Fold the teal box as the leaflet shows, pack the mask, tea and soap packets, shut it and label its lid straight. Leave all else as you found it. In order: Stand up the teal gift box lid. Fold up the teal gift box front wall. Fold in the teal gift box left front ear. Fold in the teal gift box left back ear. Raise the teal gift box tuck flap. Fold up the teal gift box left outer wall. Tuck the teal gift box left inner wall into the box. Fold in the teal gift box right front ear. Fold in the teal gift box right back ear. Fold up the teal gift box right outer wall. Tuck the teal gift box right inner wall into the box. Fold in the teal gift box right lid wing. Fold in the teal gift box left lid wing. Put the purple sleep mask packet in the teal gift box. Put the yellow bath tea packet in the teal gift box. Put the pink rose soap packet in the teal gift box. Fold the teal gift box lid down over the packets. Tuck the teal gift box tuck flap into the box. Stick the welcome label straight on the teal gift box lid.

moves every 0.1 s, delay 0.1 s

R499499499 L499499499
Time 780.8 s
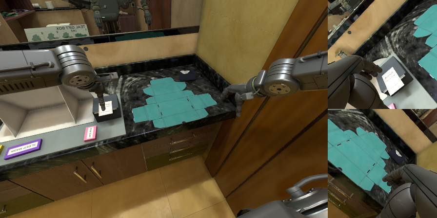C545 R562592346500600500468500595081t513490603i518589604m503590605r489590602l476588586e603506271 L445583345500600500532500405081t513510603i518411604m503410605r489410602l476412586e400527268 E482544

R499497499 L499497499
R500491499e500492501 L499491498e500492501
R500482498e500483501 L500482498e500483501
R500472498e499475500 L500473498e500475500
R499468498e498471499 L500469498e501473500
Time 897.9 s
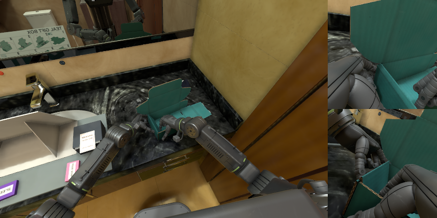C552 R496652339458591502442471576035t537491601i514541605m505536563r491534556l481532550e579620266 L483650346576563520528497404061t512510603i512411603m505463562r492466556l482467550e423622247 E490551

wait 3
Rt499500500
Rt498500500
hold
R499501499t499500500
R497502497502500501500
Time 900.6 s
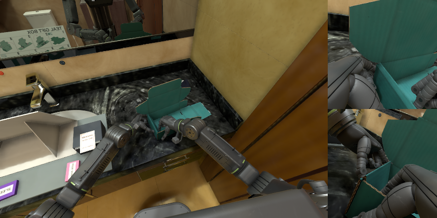C552 R495652338457590504442469575032t532494603i514541605m505536563r491534556l481532550e578621265 L483650345576563519527497404059t512509602i512411603m505463562r492466556l482467550e423622247 E490551

hold
Lt504498501
hold
hold
Lt504498501
Lt505498501
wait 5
Lt504498500
Lt504497500
Lt504498500
hold
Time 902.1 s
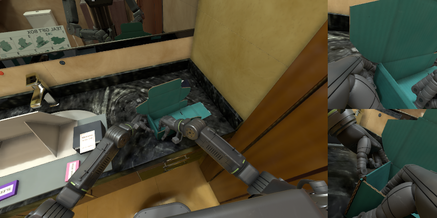C552 R495652338457590504442469575032t532494603i514541605m505536563r491534556l481532550e578621265 L483650345576563519527497404059t513509603i512411603m505463562r492466556l482467550e423622247 E490551

hold
hold
R497501497
R494503496
R492504495 Lt503498500
R491503495
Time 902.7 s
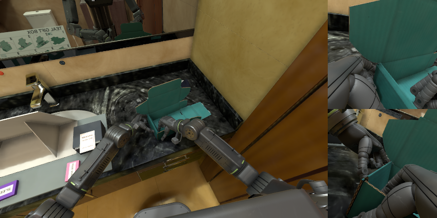C552 R494653338457590504442469575032t532494603i514541605m505536563r491534556l481532550e578621265 L483650345576563519527497404059t513509603i512411603m505463562r492466556l482467550e423622247 E490551

R491503494
R492503494 L501500500
R493502495 Lt505498501
Lt506498501
hold
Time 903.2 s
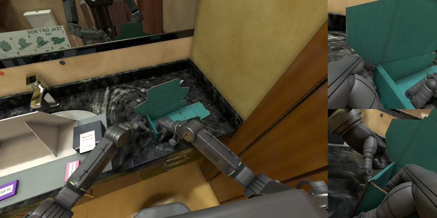C552 R492654337457590504442469575032t532494603i514540605m505536563r491534556l481532550e576622264 L483649345576563519527497404060t511510602i512411603m505463562r492466556l482467550e422622247 E490551

Lt507497501
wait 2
Li501500500
Rt502501499 Lt508497500
hold
Lt507497501
Rt498499501 Lt507497501i500502500
Rt498499501 Li500503501
Rt497499501 Li500504501
Li500504502
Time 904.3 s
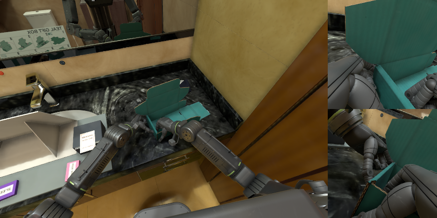C552 R492654337457590504442469575032t532494603i514540604m505536563r491534556l481532550e576622264 L483650345576563519527497404060t512511602i513413604m505463562r492466556l482467550e422622247 E490551

R498501498t499501500 Li500505502
Rt500502500 Lt506497500i499505501
Rt501503500 Lt506497501
Rt502502500 Li500505501
Lt506496501
Li501504501
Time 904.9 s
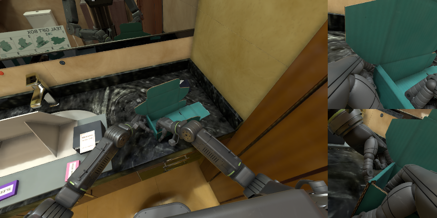C552 R492654337457590504442469575030t532496603i515540604m505536563r491534556l481532550e576622264 L482650345576563519527497404059t511511602i513417605m505463562r492466556l482467550e422622247 E490551

Li501505501
Rt499498500 Li500505501
Rt498496500 Lt505496501i500506501
Rt497496500
Rt497497500
Rt498501500 Li500507502
Rt500504500
Li501508502
hold
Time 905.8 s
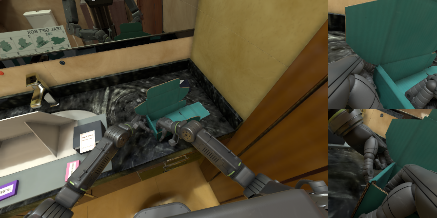C552 R492654337457590504442469575032t530494603i515540604m505536563r491534556l481532550e576622264 L482650346576563519527497404058t511511602i513417606m505463562r492466556l482467550e422622247 E490551

hold
Rt502500500 Li501507501
Rt503499500
R498502498t504500500 Li501506501
R497503497t504502500 L502500499500498500500i500506501
R496504497t503504500 L502501499
R495505496t502504500 L501501500500497500500
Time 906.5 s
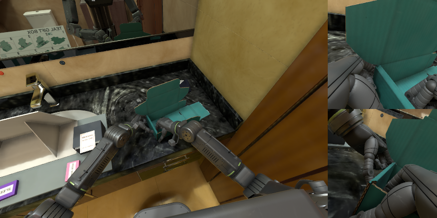C552 R492654337457590504442469575031t535494603i515539604m505536563r491534556l481532550e576622264 L482650345576563520528497404058t511511602i513418605m505463562r492466556l482467550e422622247 E490551

R495505496 L501501500500497500500
R495506496 L501502500500496500500
R495505497 Li500506501
hold
Rt493495501
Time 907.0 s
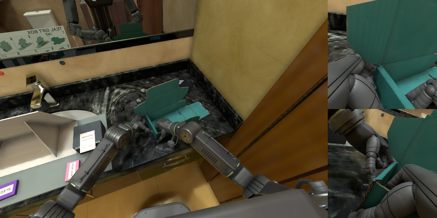C552 R491655336457590504442469575028t536497603i515539604m505536563r491534556l481532550e575623264 L482650346575563521530496405058t511511602i513419606m505463562r492466556l482467550e423622246 E490551

Rt488493501 L502501500501498500500
Rt485492500
Rt487496500
Rt494502500
Rt503508501
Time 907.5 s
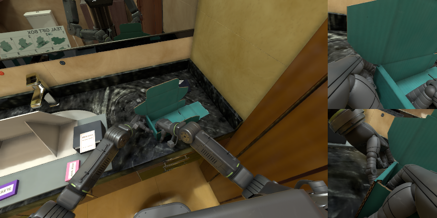C552 R491655336457590504442469575038t524488603i514540604m505536563r491534556l481532550e574623264 L482650346575563522530496405058t511511602i513419606m505463562r492466556l482467550e423623246 E490551

hold
hold
R497503498t511503500 L503501500
Rt508502500
Rt505501500
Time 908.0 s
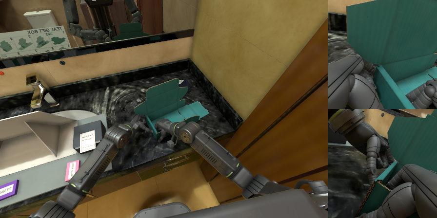C552 R491655336457590504442469575031t532495603i514540604m505536563r491534556l481532550e574623264 L482650346575563522530496405058t511511602i513419606m505463562r492466556l482467550e423623246 E490551

Rt503500499
Rt501499499
Rt501498499
hold
hold
Li499506501
hold
hold
hold
Li500506501
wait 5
Li501506501
hold
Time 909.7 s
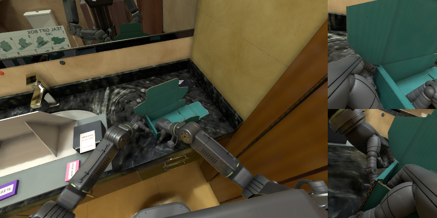C552 R491655336457590504442469575033t536493602i515540604m505536563r491534556l481532550e575623264 L482650346575563522531496405058t511511602i513419606m505463562r492466556l482467550e423623246 E490551

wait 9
Li500506501
hold
hold
hold
hold
hold
hold
Li499506501
hold
hold
hold
hold
hold
Li500505501
hold
Li501505501
hold
hold
hold
hold
hold
hold
hold
Li500504501
hold
hold
hold
hold
hold
Li500504501
Li500503501
Li500503500
hold
Li500502500
hold
hold
Li500502501
Li500503501
hold
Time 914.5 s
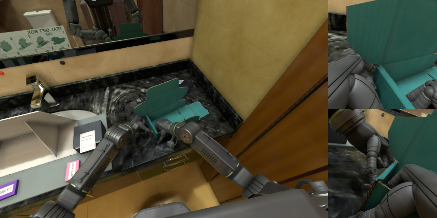C552 R491655336457590504442469575033t536493602i515540604m505536563r491534556l481532550e575623264 L482650346575563522530496405058t511511602i513417606m505463562r492466556l482467550e423623246 E490551

Li500503500
hold
Li500502500
hold
hold
Li500503501
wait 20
Li501502501
hold
Li501502500
Li500503500
Li500502500
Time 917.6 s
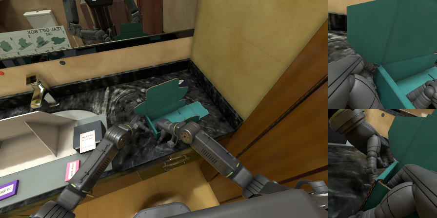C552 R491655336457590504442469575033t536493602i515540604m505536563r491534556l481532550e575623264 L482650346575563522531496405058t511511602i513417606m505463562r492466556l482467550e424623246 E490551

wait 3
Li500502501
hold
hold
Li500503500
Li500503500
Li500502500
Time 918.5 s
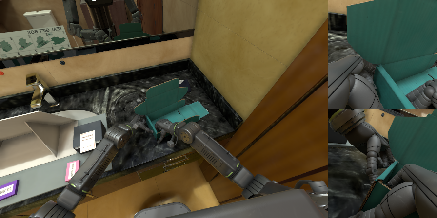C552 R491655336457590504442469575033t536493602i515540604m505536563r491534556l481532550e575623264 L482650346575563522531496405058t511511602i513417606m505463562r492466556l482467550e424623246 E490551

hold
hold
R499500499 L498501500
R501499500 L493500499i500502501
R502497501 L488499497501498501500i500503501
R503496502t492502502 L485496495501497502500
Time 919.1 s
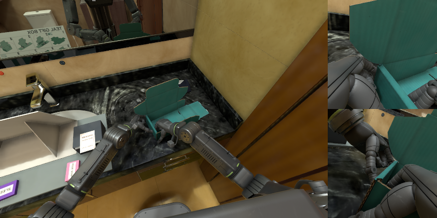C552 R491655336457590504442469575033t536493602i514541605m505536563r491534556l481532550e575623263 L480650345575563522531497405055t514509603i513418606m505463562r492466556l482467550e423622245 E490551

R503496501t489504503 L481492491501497504500i500495499
Rt486505503 L480489487502496505500t499501501i500492498
L480488481502496506500t497503501i500492498
Rt503500500 L481487477504497507500
Rt511496498 L487485473505498510500
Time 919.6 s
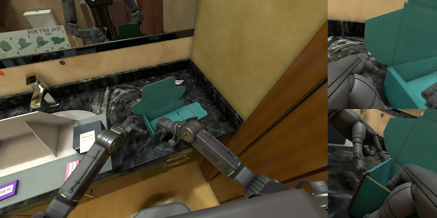C552 R492654337457590504442469575029t521497605i514541605m505536563r491534556l481532550e576622264 L472646341569567527536501407060t514510604i513412604m505463562r492466556l482467550e420623239 E490551

Rt510494497 L494484471507499514500
Rt509497497 L505482473508499518500
Rt502499499 L513481476510499522500
Rt500501500 L515483483509499521500
Rt496503502 L510489490
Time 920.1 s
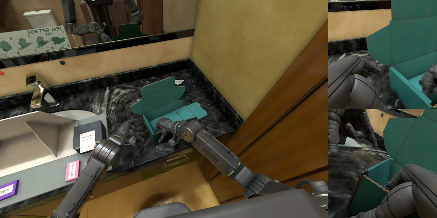C552 R492654337457590504442469575033t534493602i514541605m505536563r491534556l481532550e576622264 L472640330551578536535520408060t513510603i513411604m505463562r492466556l482467550e421625228 E490551

Rt497502501 L505495496503499506500
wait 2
Rt500499500
Rt501498499
Rt502498499 Lt507496501i500497499m500501502
Rt502498499 Lt533476500i502490495m499498518r500501507l500501502
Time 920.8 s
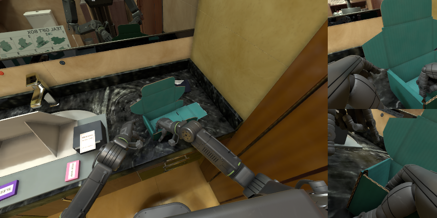C552 R492654337457590504442469575032t531494603i514541605m505536563r491534556l481532550e575622264 L473638329544580540534526410060t513510603i513411604m505463562r492466556l482467550e425626226 E490551

Rt501499500 Lt549450488i506477487m498468541r498489532l499498518
Rt500501501 Lt541429471i508472479m499423532r495451544l492477536
Rt499502501 Lt507424460i507478483m499415508r494415520l484440526
Rt498503501 Lt486446469i504490490m500440486l486436508
Rt497504501 Lt485474484i502496496m500477486l488455490
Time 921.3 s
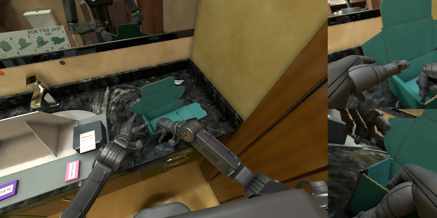C552 R492654337457590504442469575033t532493603i514541605m505536563r491534556l481532550e575622264 L473638329544580540534526410037t568442579i520385588m503398604r487424602l476446586e425626226 E490551

Rt497503500 Lt491494498i499504504m500497497r500490493l497487493
Rt499502499 Lt496506506i494524518m499521511r500510507l499499499
Rt501500499 Lt492518510i492553524m500566509r502550513l503523510
Rt502497499 L500499499t483530509i494567516m501579482r505578489l511554500
Lt474537500i498555504m502562461r506568461l514560478
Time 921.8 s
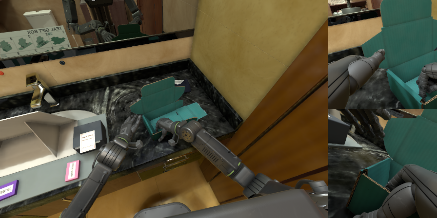C552 R492654337457590504442469575029t530497603i514541605m505536563r491534556l481532550e575622264 L473638329544580540534526410006t548422570i516404601m503401603r486399597l466408581e425626226 E490551

Lt477531495m502527466r504535456l510540465
Lt485519495m501506485l506514473
Lt492509498i500504499m500502494l503501488
Lt497502498i500502500m500500496r500500498l501500495
Rt500500501 L502500501503499506500t499501499i500502499
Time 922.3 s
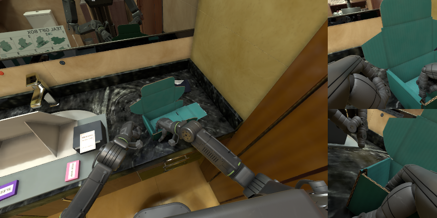C552 R492654337457590504442469575031t532495603i514541605m505536563r491534556l481532550e576622264 L473638329544580540534526410000t521461570i514458605m505463566r492466556l481468553e425626226 E490551

L505500503505498511500t499501499
L505500502505498511500t499501499
Lt499500499i500499501
hold
Rt500500499 Lt499499499i500499500
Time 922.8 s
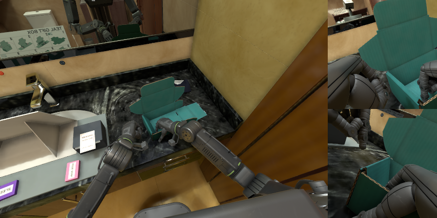C552 R492654337457590504442469575032t532494604i514541605m505536563r491534556l481532550e575622264 L474638330535583545532534412000t519463568i515461604m505463563r492466556l481467550e429627226 E490551

hold
Rt501503499 L502500501501503502500
Rt500499500 L506501506503508508500
L509503510505512511500
L507503509505510509500
